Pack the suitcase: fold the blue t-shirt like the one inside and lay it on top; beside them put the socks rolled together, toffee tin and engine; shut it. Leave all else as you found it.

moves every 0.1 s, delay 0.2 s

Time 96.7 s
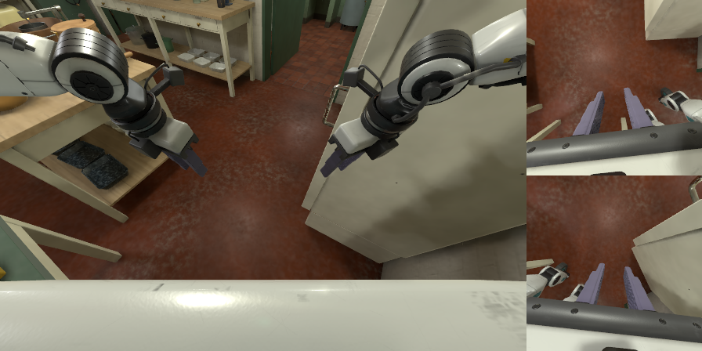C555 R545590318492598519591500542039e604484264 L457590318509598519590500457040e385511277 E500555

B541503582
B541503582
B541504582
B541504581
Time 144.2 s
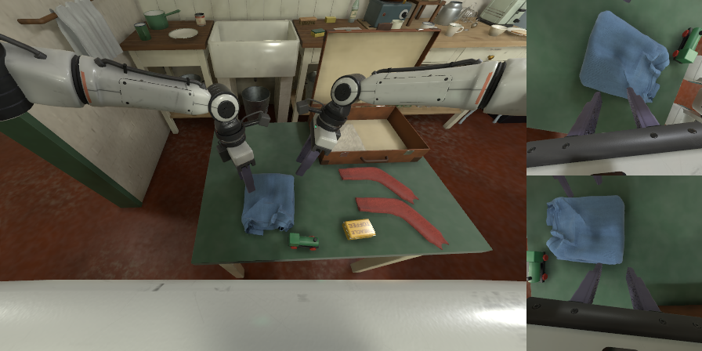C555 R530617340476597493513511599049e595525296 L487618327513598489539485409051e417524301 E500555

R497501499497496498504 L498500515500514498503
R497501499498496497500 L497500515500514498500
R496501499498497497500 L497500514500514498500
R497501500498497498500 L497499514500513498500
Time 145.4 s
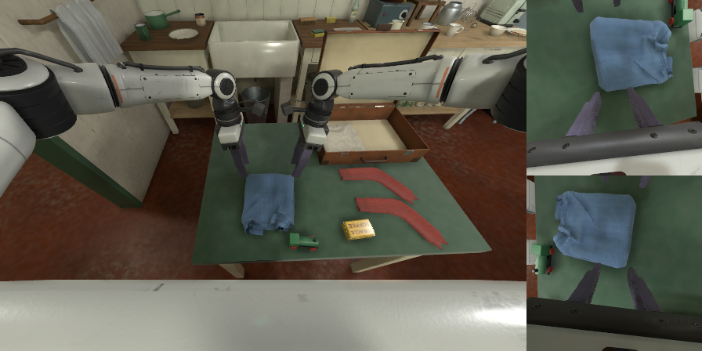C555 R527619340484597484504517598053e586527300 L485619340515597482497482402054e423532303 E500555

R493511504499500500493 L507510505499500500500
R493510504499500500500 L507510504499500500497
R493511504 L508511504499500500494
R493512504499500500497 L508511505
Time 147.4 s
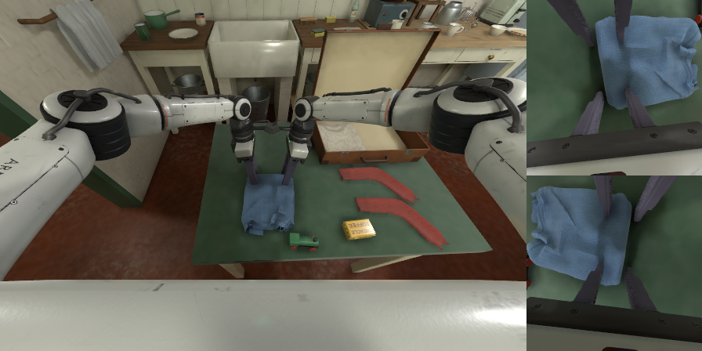C555 R520636342484597480502521598043e575539303 L493636342515597480497480402043e435544304 E500555

R499501500 L501502500499500500500
R499501499
L500501499
R500501500
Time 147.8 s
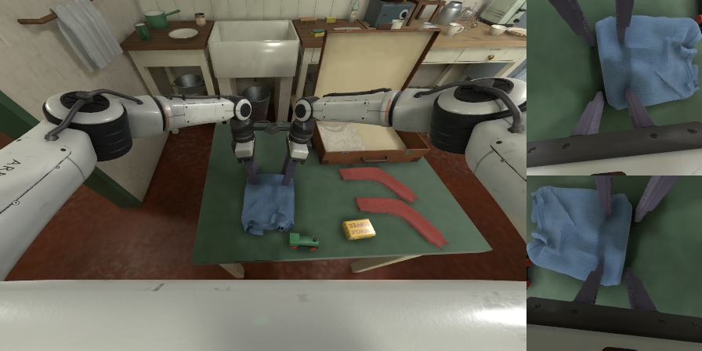C555 R520636341484597480502521598043e575539303 L493636342515597479497479402043e436544304 E500555

R500501500 L500501500
R500502500 L500502500
R500501500500501501495 L500502500500500500495
L500501500
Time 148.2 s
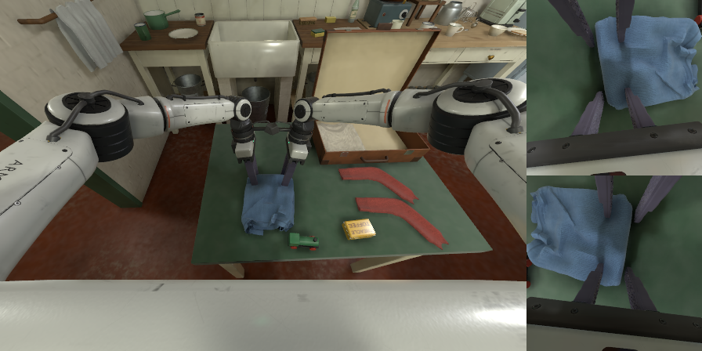C555 R520637341484597480502521598043e575539303 L493637342515597479497479402043e436545304 E500555

R500501499500500500500
L500501500
R500502500500500500492 L500501500501500500496
R500502500499500500500 L500501499500500500500
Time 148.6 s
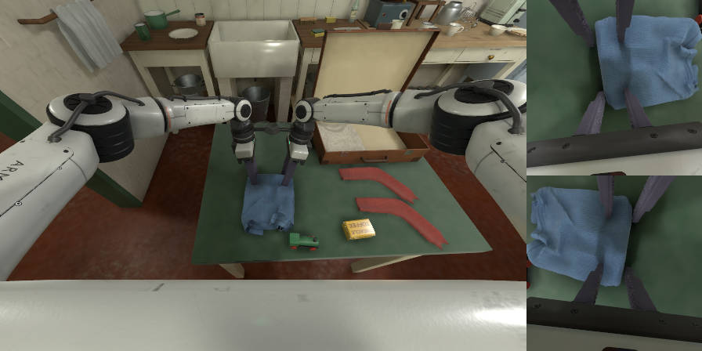C555 R520637341483597480503521598038e575540303 L493637342515597479497479402038e436545304 E500555

R500501499498500500496 L500501499498500500494
R500501498497500500500 L500502498497500500500
R500501497497500500494 L500501498497500500497
R500502496497500500500 L500501497497500500500
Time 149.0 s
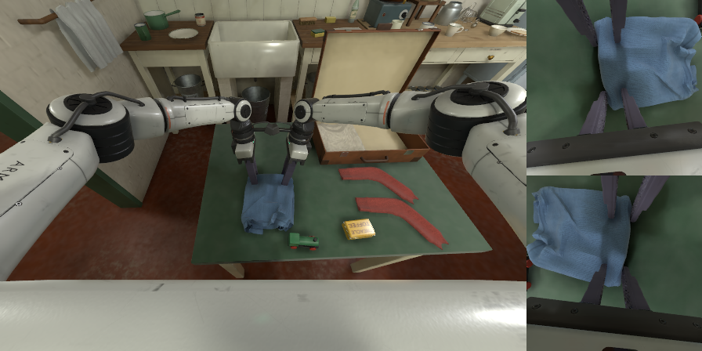C555 R520637341483596478503523597030e574541303 L493637341515596477497477403029e437545304 E500555

R500501497497500500497 L500501497497500500494
R500501497497500500500 L500501497497500500500
R499501497497500500495 L500501497497500501497
R499502496496500500500 L500501497497500501500
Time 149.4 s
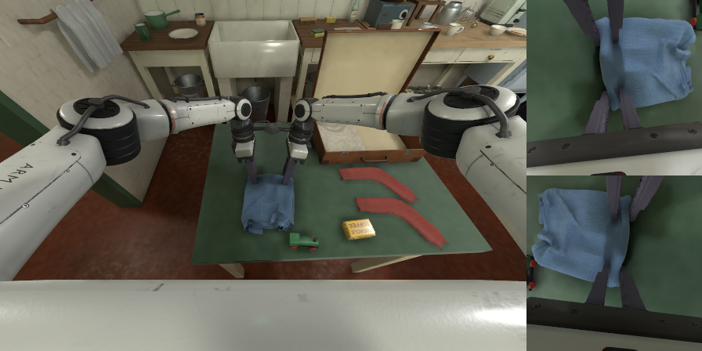C555 R520637340483595473503527596022e573542303 L493637340515595472497472404020e439547304 E500555

R500502497497500500496 L500501497497500500493
R500501497497500500500 L500501497497500500500
R500501496496499500494 L500502497497500500497
R500501496496500500500 L500501497496500500500
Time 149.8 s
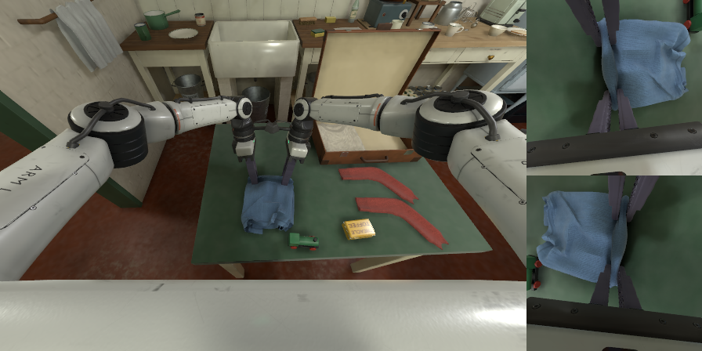C555 R520637339483594470503531595014e571544303 L493637339515594469498469405012e442548304 E500555

R500502496497500500497 L500501496496500500495
R501502497497500500500
R501502498 L500502498498501501500
L500502498
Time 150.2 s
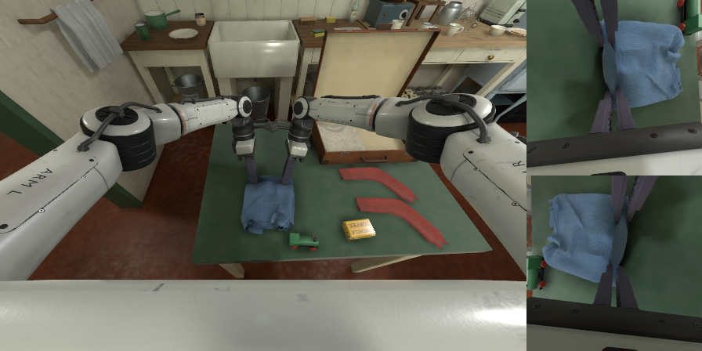C555 R520636338482592465503536593008e569545303 L493637338515592464498464407008e444549303 E500555

hold
R501502498 L499501499500500500500
hold
hold
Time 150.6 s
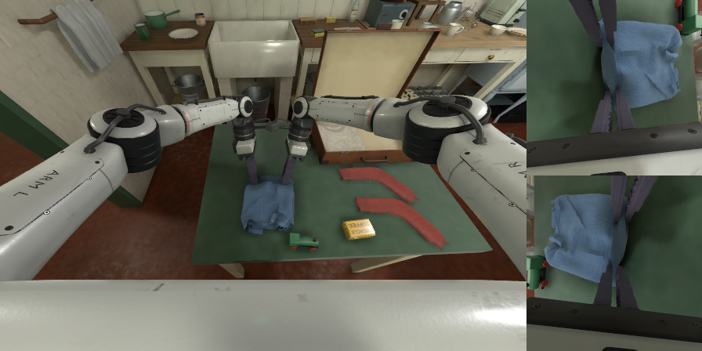C555 R519636337482592464503537593008e569545303 L493637338514592463497463407008e446550303 E500555

hold
hold
hold
hold
hold
hold
hold
hold
hold
hold
L500502499
hold
hold
hold
hold
hold
R501503499
hold
hold
hold
hold
R501502499
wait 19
R501502499
hold
hold
hold
hold
hold
hold
hold
hold
hold
hold
R501494497499499499500 L499493497
R501486494 L500485495
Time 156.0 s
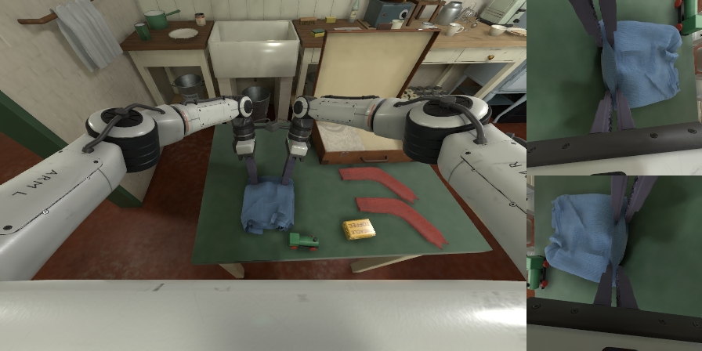C555 R520636337482592464503537593008e569545303 L493636338514592463497463407008e445550303 E500555

R501481494 L500482495
R501480494500500499500 L500481494
R500481493501500499500 L500481493501500500500
R499482492502500500500 L499481492502500500500
